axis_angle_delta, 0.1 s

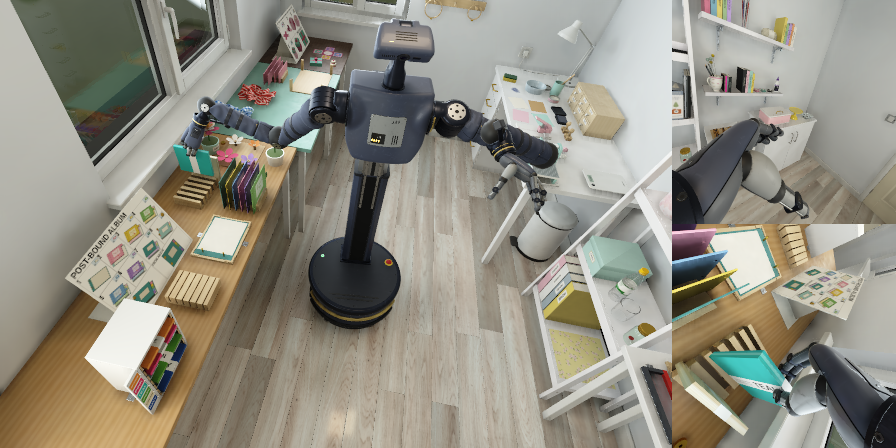R -22 -793 241, -30 -47 -83, 95 -8 -29, 9, tips 15 36 124, 24 61 125, 7 59 126, -10 42 56, -22 42 51. L 493 330 596, 78 -23 -58, -41 -89 -20, 96, tips 15 12 123, 21 -106 124, 4 -106 125, -13 -107 122, -28 -104 102. Base. Camera 1263 -155 1263, -68 1 -74, -7 99 8

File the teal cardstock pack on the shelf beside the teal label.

right position: 4.8 0.9 2.2; rotation: -0.51 0.52 0.68 8.8; gripper: 0.0; thumb: 0.2 1.8 -0.7; index: -0.2 -1.0 -0.3; middle: -0.1 -1.0 -0.5; ring: -0.1 0.0 0.1; little: 0.0 0.0 0.0
left position: 0.0 0.1 0.0; rotation: -0.74 0.03 -0.67 0.1
base: 0.0 0.0 0.0
